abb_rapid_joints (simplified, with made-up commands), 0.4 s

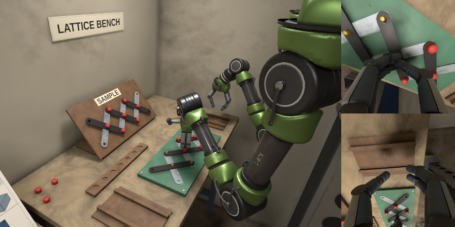R joints 35 -5 141 22 -101 156, 372 -376 95, -1 0 -100, -100 -1 1, 35, tips 0 -26 145, 12 25 146, -12 26 147. L joints -34 3 121 20 -91 153, 405 -39 38, -1 3 -100, 39 -92 -3, 0, tips 0 -1 139, 12 -2 142, -12 -3 142. Torso joints 565. Base. Camera 119 702 613, 39 -79 -47, -88 -46 5
T_ROB_R: MoveAbsJ [34.8,-4.6,140.7,22.2,-101.3,155.8], v10, fine, tool0;
T_ROB_R: g_MoveTo 34.6;
T_ROB_R: Set_thumb [0.0,-26.4,145.3];
T_ROB_R: Set_index [11.5,25.2,146.4];
T_ROB_R: Set_middle [-11.5,25.5,147.2];
T_ROB_L: MoveAbsJ [-33.6,2.9,121.2,20.2,-90.7,152.6], v10, fine, tool0;
T_ROB_L: g_MoveTo 0.0;
T_ROB_L: Set_thumb [0.0,-1.3,138.7];
T_ROB_L: Set_index [11.5,-1.9,142.3];
T_ROB_L: Set_middle [-11.5,-2.5,142.1];
Set_torso [565.3];
Set_base [0.0,0.0,0.0];

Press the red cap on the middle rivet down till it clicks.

T_ROB_R: MoveAbsJ [34.8,-4.5,140.8,22.2,-101.4,155.8], v10, fine, tool0;
T_ROB_R: g_MoveTo 34.7;
T_ROB_R: Set_thumb [0.0,-25.9,145.4];
T_ROB_R: Set_index [11.5,24.5,146.6];
T_ROB_L: MoveAbsJ [-24.1,5.8,120.4,23.4,-95.3,149.8], v150, fine, tool0;
T_ROB_L: g_MoveTo 19.1;
T_ROB_L: Set_thumb [0.0,20.4,145.1];
T_ROB_L: Set_index [11.5,-19.8,146.4];
T_ROB_L: Set_middle [-11.5,-20.1,146.4];
